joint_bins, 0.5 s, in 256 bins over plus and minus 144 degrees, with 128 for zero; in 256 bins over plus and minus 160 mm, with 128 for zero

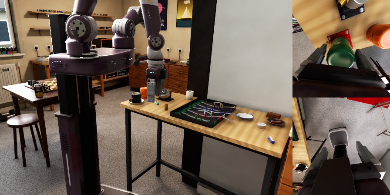R joints -18 17 39 112 0 13 18, 335 -98 217, 0 0 -100, 0 -100 0, 94. L joints 82 60 26 70 1 24 48, 126 623 80, 1 -1 -100, -76 -65 0, 90. Torso joints 902. Base. Camera 590 -926 486, -32 90 -31, 94 34 1

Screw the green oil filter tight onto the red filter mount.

128 128 128 128 128 128 128 255 128 128 128 128 128 128 128 96 128 128 128 128
